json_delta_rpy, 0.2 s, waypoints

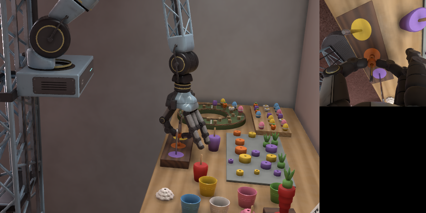R 523 1 67, -1 0 -100, 85 -52 0, 19, tips 0 -25 157, 30 98 175, 0 17 160, -30 102 174. Base. Camera 416 -1494 636, 2 96 -29, 100 -1 3

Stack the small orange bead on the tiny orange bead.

{"arm": {"position": {"x": 0.1, "y": 0.1, "z": -17.1}, "rotation": {"roll": 0.1, "pitch": -0.3, "yaw": -0.1}, "grip": 0.03, "thumb": {"thumb_x": 0.0, "thumb_y": 3.5, "thumb_z": -1.3}, "index": {"index_x": 0.0, "index_y": -0.1, "index_z": 0.1}, "middle": {"middle_x": 0.0, "middle_y": -7.7, "middle_z": -3.3}, "ring": {"ring_x": 0.0, "ring_y": 6.7, "ring_z": -4.6}}}
